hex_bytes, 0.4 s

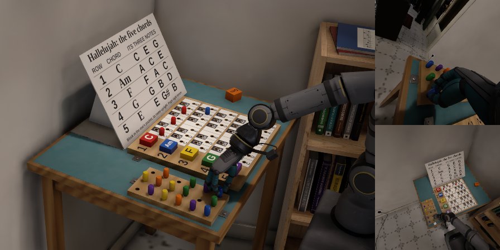R 149 877 1123, 0 100 0, -89 0 -45, 9, tips 13 29 104, 20 52 105, 5 51 104. Base. Camera 918, 4 52 85, 100 -7 0

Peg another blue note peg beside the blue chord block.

6837E46237FE7FD8E7FFF8008008007FE7F37FA8017F47FF800800800
